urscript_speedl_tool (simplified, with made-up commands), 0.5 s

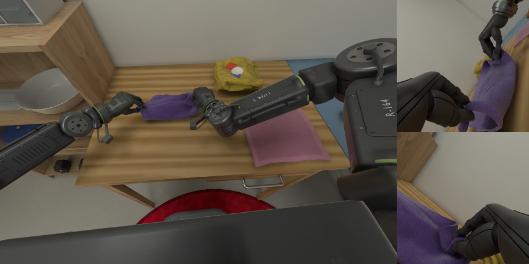R -12 426 410, -29 82 49, -22 -56 80, 0, tips 14 33 104, 19 43 106, 1 42 106, -11 38 102, -24 39 92. L -210 426 380, 35 78 52, -60 61 -51, 0, tips 13 -32 106, 20 -46 106, 4 -42 107, -11 -38 102, -23 -40 92. Base. Head -6 57. Camera 1268, 0 84 54, 100 0 0

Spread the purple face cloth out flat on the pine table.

right: speedl(in_tool([0.013, -0.070, -0.008, 0.07, 0.03, -0.12]), a=5)
right: rq_move(255)
right: set_thumb([0.000, 0.000, 0.000])
right: set_index([0.000, 0.000, 0.000])
right: set_middle([0.000, 0.000, 0.000])
right: set_ring([0.000, 0.000, 0.000])
right: set_little([0.000, 0.000, 0.000])
left: speedl(in_tool([0.055, 0.052, -0.009, -0.05, -0.01, -0.09]), a=5)
left: rq_move(255)
left: set_thumb([0.000, 0.000, 0.000])
left: set_index([0.000, 0.000, 0.000])
left: set_middle([0.000, 0.000, 0.000])
left: set_ring([0.000, 0.000, 0.000])
left: set_little([0.000, 0.000, 0.000])
set_base([0.000, 0.000, 0.000])
set_head([0.00, 0.00])
